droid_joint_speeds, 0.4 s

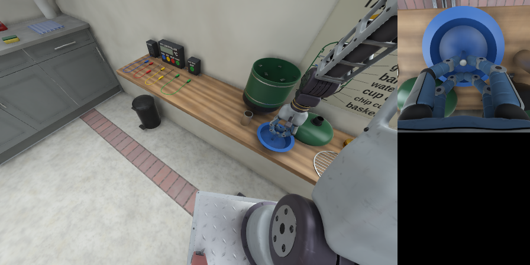R joints 16 28 129 1 24 -78, 650 -113 54, 0 1 -100, 48 88 0, 9, tips 18 -13 146, 18 12 146, -18 6 146, -18 -6 146. Torso joints 479. Camera 248 199 559, 56 7 -82, 13 -99 0

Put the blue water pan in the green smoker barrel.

[0.00, -0.03, 0.00, 0.00, 0.03, 0.00, 1.00, 0.000, 0.036, -0.018, 0.000, -0.050, -0.029, 0.000, -0.051, -0.034, 0.000, 0.051, -0.034, 0.000]
